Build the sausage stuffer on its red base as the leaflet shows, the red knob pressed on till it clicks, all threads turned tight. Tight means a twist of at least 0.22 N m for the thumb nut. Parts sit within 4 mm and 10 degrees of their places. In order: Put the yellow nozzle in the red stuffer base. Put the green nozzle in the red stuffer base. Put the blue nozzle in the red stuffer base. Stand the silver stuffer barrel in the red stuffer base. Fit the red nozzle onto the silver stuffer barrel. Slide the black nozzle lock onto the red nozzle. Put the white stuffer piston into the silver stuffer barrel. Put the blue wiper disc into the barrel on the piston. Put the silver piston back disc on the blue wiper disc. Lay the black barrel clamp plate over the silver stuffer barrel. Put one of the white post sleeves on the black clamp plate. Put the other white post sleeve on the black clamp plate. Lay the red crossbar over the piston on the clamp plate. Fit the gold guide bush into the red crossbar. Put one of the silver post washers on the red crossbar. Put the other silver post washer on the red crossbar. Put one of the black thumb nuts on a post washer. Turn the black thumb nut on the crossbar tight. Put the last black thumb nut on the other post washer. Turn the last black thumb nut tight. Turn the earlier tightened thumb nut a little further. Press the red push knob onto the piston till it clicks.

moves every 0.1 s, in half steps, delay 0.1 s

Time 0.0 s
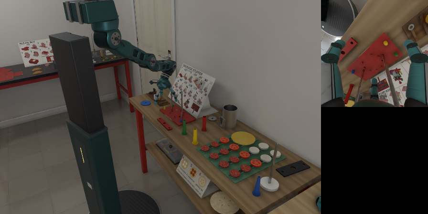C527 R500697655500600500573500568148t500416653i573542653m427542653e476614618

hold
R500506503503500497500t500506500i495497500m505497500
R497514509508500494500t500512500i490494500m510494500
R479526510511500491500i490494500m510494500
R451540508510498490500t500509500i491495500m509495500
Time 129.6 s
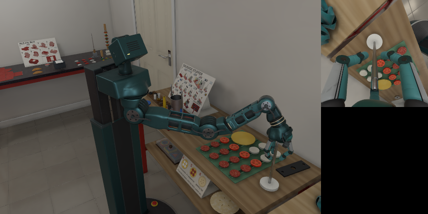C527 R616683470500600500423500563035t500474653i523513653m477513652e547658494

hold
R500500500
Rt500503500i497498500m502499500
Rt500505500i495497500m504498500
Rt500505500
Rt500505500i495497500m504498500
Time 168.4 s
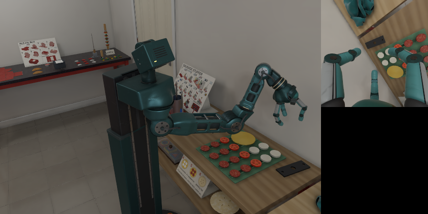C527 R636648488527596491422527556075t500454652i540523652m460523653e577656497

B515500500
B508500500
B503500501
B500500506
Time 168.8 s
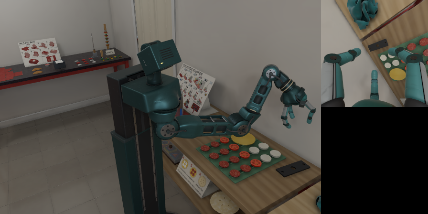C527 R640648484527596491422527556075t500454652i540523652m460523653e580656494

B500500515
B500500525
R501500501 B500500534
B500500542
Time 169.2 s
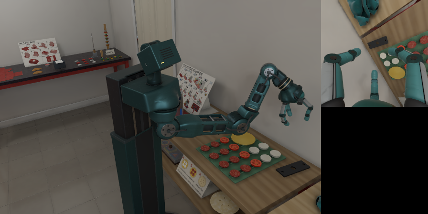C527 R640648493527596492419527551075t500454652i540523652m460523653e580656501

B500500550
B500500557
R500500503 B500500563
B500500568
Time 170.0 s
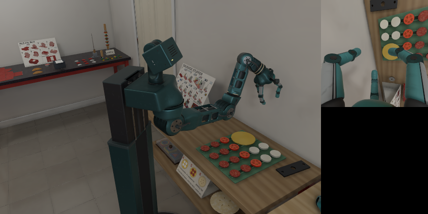C527 R628648553528596503405527517075t500454652i540523652m460523653e569656538

B500500580
B500500579
B500500577
B500500574
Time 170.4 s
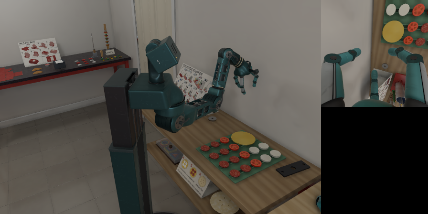C527 R606648590526596510404527490075t500454652i540523652m460523653e555656557

B500500569
B500500564
B500500558
B500500551
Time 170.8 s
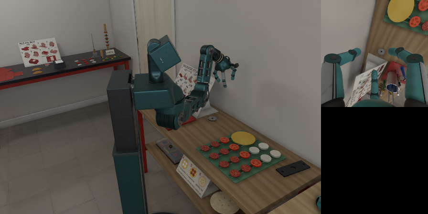C527 R585648612524596515408527472075t500454652i540523652m460523653e541656570

B500500543
R502500498 B500500535
B500500526
B500500517
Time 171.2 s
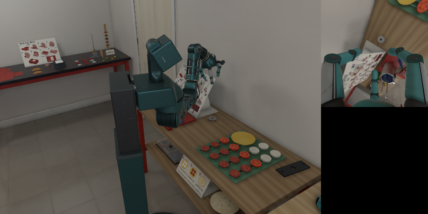C527 R571648623522596518412527461075t500454652i540523652m460523653e532656576

R503500497
hold
hold
hold
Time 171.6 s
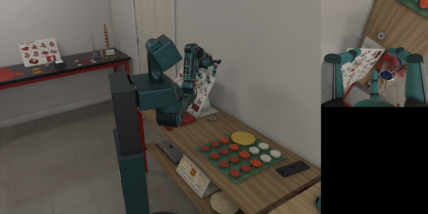C527 R570648623522596518412527460075t500454652i540523652m460523653e531656577

hold
R502516500
R508534500498498501500
R514556495495494503500
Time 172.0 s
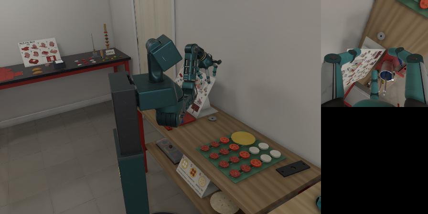C527 R570652623521596518413527460075t500454652i540523652m460523653e532659576

R516574492495490505500
R516588494492488508500
R515594498489486510500
R514598503489484510500
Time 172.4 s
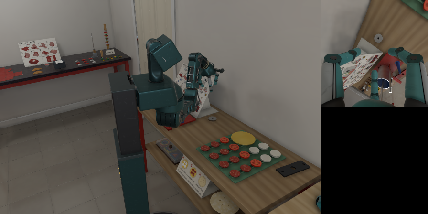C527 R573667622516598514415521452075t500454652i540523652m460523653e535671571

R514600512489484510500
R517598514489484510500
R517596514489484510500
R519596513490484508500
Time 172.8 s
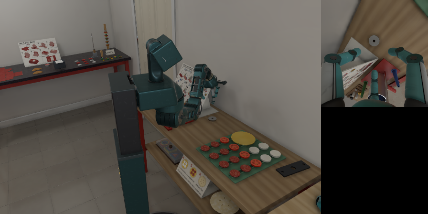C527 R577692625506600506421508439075t500454652i540523652m460523653e537679566

R519592513492486506500
R518580511495490505500
R513566507497494505500
R507546504500496502500
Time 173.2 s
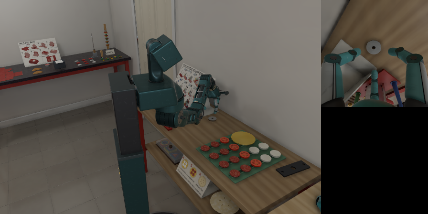C527 R580710627500600500426500433075t500454652i540523652m460523653e539682563

R504528501500498500500
R502516500
R500510500
hold
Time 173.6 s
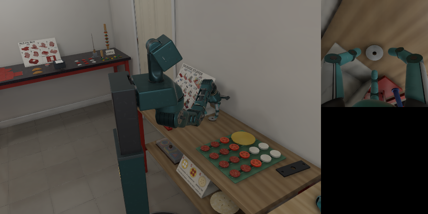C527 R581715627500600500427500432075t500454652i540523652m460523653e539684562

hold
R500500500
hold
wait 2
R500514500
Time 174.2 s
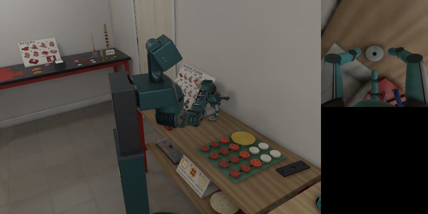C527 R581715627500600500427500432075t500454652i540523652m460523653e539684562

R500528500
R500534498
R500530500
R500524500
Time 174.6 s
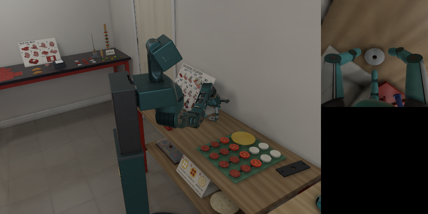C527 R581722627500600500427500432075t500454652i540523652m460523653e538687561

R500516500500498500500
hold
hold
Rt500503500i498499500m502499500
Rt500505500i496498500m504498500
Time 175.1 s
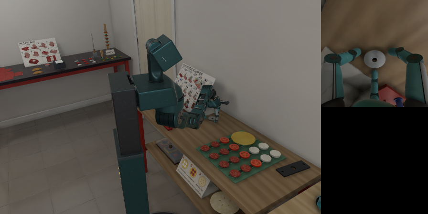C527 R581723627500600500427500431074t500455652i540523652m460523652e538687560

hold
Rt500505500i496498500m504498500
Rt500505500i496498500m504498500
Rt500505500i496498500m504498500
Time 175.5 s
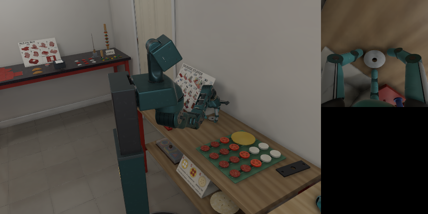C527 R581723627500600500427500431066t500461652i537521652m463522652e538687560

Rt500505500i496498500m504498500
Rt500505500i496498500m504498500
Rt500505500i496498500m504498500
Rt500505500i496498500m504497500
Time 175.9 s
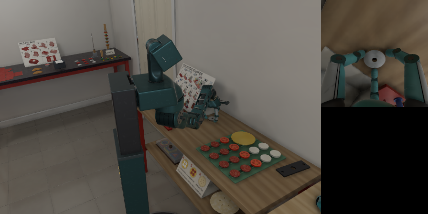C527 R581723627500600500427500431057t500467653i533519652m466520652e538687560

Rt500499500i496498500m504497500
Ri496498500m504497500
Ri496498500m504498500
Ri499499500m501499500
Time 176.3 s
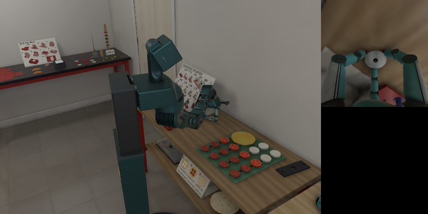C527 R581723627500600500427500431054t500466653i531518653m468518653e538687560

Rt500505499i496498499m504498499
Rt500508498i492495497m509495497
R500504500t500509498i490494497m510494497
Rt500507498i490494497m511494497
hold
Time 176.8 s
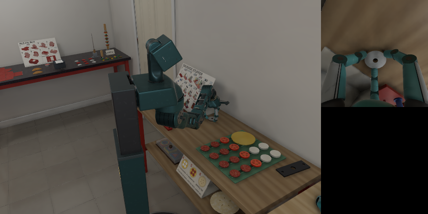C527 R581723627500600500427500431049t500470652i530517652m470518652e538687560

hold
R500500500
R500484500
R500464498
R495438495500502500500
R488418491500504500500
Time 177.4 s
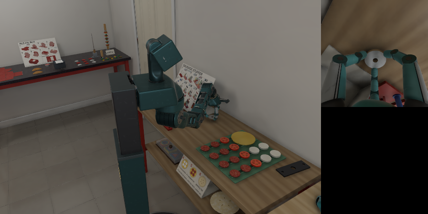C527 R581716626500600500427500432049t500470652i529517652m470518652e538685561

R481404487500506500500
R473398483500506500500
R469398484500506500500
R465398485498508501500
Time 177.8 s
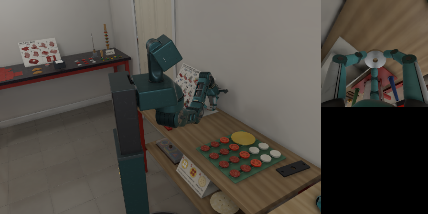C527 R575695623501600501424501435049t500470652i529517652m470518652e538679566

R459398490498508501500
R456398493500510500500
R454400501502510499500
R456402512505508497500
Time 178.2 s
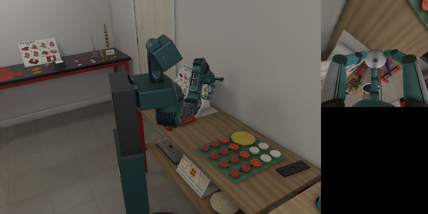C527 R566673622501600501419502441049t500470652i529517652m470518652e535667572

R453406523506506493500
R451410531508506492500
R440420537507506496500
R427432536502506499500
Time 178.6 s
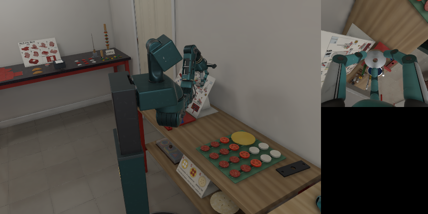C527 R555654629505600507417508445049t500470652i529517652m470518652e526651579

R417448537498508501500
R408466537497508505500
R404488538494510509500
R408504541492510508500
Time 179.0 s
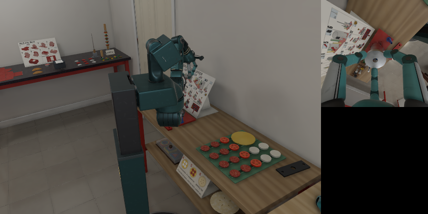C527 R532646639501600502413502451049t500470652i529517652m470517652e513637582

R423516545495506505500
R444524544498504501500
R468530529
R488528514
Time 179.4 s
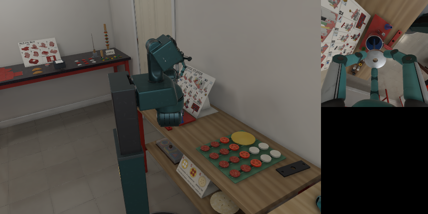C527 R522651646500600499411500454049t500470652i529517652m470517652e505628582

R499522504
R502514500
hold
hold
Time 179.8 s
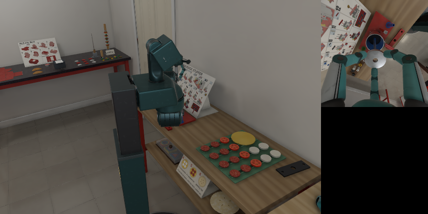C527 R522655647500600500411500454049t500470652i529517652m470517652e505632583

hold
hold
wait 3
R502510499
R502520499
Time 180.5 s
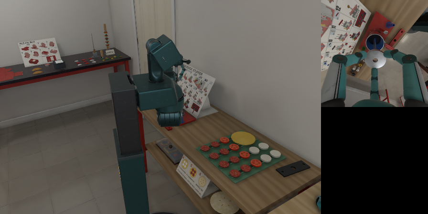C527 R522656647500600500411500454049t500470652i529517652m470517652e505633583

R502522500
R502518500
R500512500
R500508498
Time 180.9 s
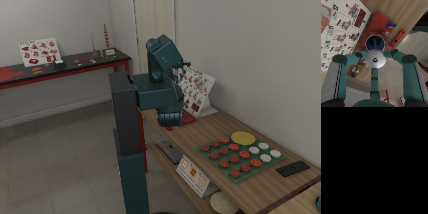C527 R522660647500600500411500454049t500470652i529517652m470517652e505637583

hold
hold
Ri490495497m510496497
R498498500
hold
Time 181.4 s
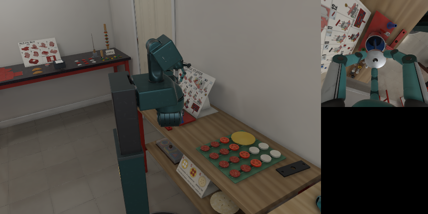C527 R522661647500600500411500454049t500470652i529517652m470518652e505638583

Ri490495497m510496497
Ri490495497m510496497
Ri490495497m510496497
Ri490495497m510496497
Ri490495497m510496497
Ri490495497m510496497
Ri490495497m510496497
R500502500502498500500i490495497m510496497
R500504498i490495497m510496497
R500504498500500500500i490495497m510496497
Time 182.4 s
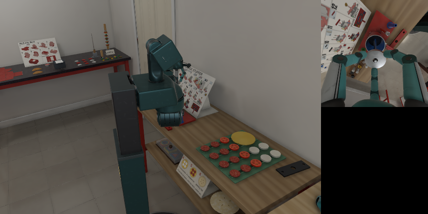C527 R522661647500600501412500453049t500470652i529517652m470518652e505640583

Ri490495497m510496497
R500502500i490495497m510496497
Ri490495497m510496497
R500502498i490495497m510496497
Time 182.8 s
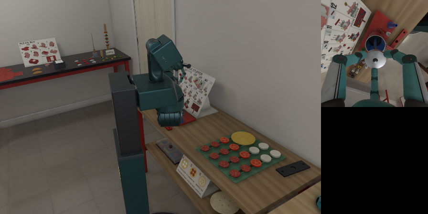C527 R522662647500600500412500453049t500470652i529517652m470518652e505640583

Ri490495497m510496497
R500500500i490495497m510496497
Ri490495497m510496497
Ri490495497m510496497
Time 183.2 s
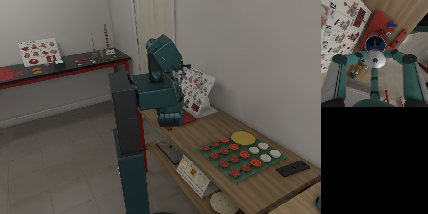C527 R522662647500600500412500453049t500470652i529517652m470518652e505640583

Ri490495497m510496497
Ri490495497m510496497
R500500498i490495497m510496497
R500514498i490495497m510496497
R500530498i490495497m510496497
R500542500i490495497m510496497
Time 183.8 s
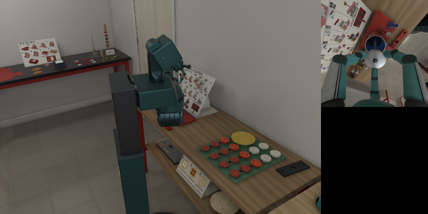C527 R522665647500600500412500453049t500470652i529517652m470518652e505644583

R498548500i490496497m510496497
R498552500i490496497m510496497
R500550500i490496497m510496497
R500542498i490496497m511496497
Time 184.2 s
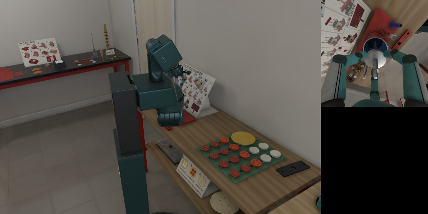C527 R522677647500600500412500453049t500470652i529517652m470518652e505653582

R500534498i490496497m511496497
R500522500i490496497m510496497
R500514500i490496497m510496497
Ri490496497m511496497
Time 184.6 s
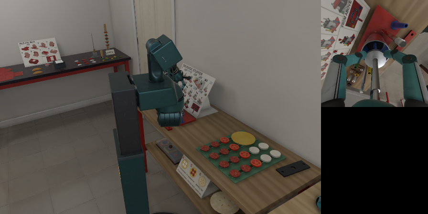C527 R522682647500600500412500453049t500470652i529517652m470518652e505658581

Ri490496497m511496497
Ri490496497m511496497
Ri490496497m511496497
R500500498t500505498i493497498m508497498
Rt500502500i497499500m503499500
Rt500499500i501500500m499500500
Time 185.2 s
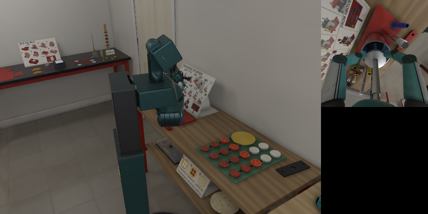C527 R522683647500600500412500453050t500470652i530517652m470518652e505658581

Rt500498500i501501500m499501500
Rt500492500i505503500m494503500
Rt500487500i510506500m490506500
Rt500483500i514508500m487508500
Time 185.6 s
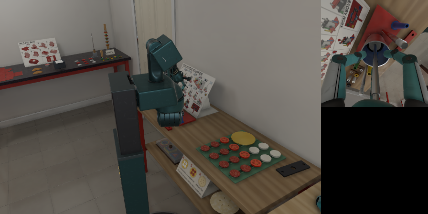C527 R522683647500600501412500453056t500465652i532518652m467519652e505658581

Rt500482500i516509500m484509500
Rt500485500i512507500
Rm493504500
hold
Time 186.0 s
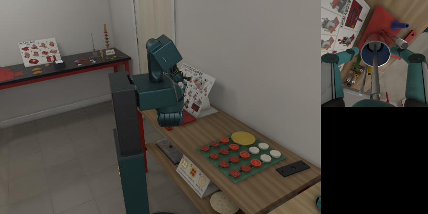C527 R522683647500600500412500453096t500444652i548528652m451528652e505658581

hold
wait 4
R500496500
R500482500
R500464500
